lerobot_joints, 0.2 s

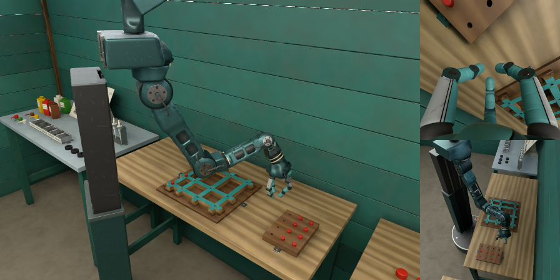R joints 4 23 88 -24 -79 -144, 554 -76 81, 0 0 -100, -74 67 1, 24, tips 0 -20 152, 18 10 153, -17 10 153. Torso joints 775. Base. Camera -144 -968 836, 36 83 -43, 92 -39 2
{"j1.pos": 4.0, "j2.pos": 23.3, "j3.pos": 88.2, "j4.pos": -23.7, "j5.pos": -79.4, "j6.pos": -144.0, "grip.pos": 16, "thumb_x.pos": 0.0, "thumb_y.pos": -20.4, "thumb_z.pos": 152.5, "index_x.pos": 17.6, "index_y.pos": 10.2, "index_z.pos": 152.5, "middle_x.pos": -17.4, "middle_y.pos": 10.0, "middle_z.pos": 152.7, "t1.pos": 774.8, "forward.pos": 0.0, "left.pos": 0.0, "turn_left.pos": 0.0}

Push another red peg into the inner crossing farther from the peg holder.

{"j1.pos": 11.7, "j2.pos": 28.1, "j3.pos": 79.8, "j4.pos": -20.2, "j5.pos": -73.0, "j6.pos": -148.9, "grip.pos": 16, "thumb_x.pos": 0.0, "thumb_y.pos": -19.8, "thumb_z.pos": 152.5, "index_x.pos": 17.2, "index_y.pos": 9.6, "index_z.pos": 152.5, "middle_x.pos": -17.6, "middle_y.pos": 9.9, "middle_z.pos": 152.6, "t1.pos": 774.8, "forward.pos": 0.2, "left.pos": 0.0, "turn_left.pos": 0.0}
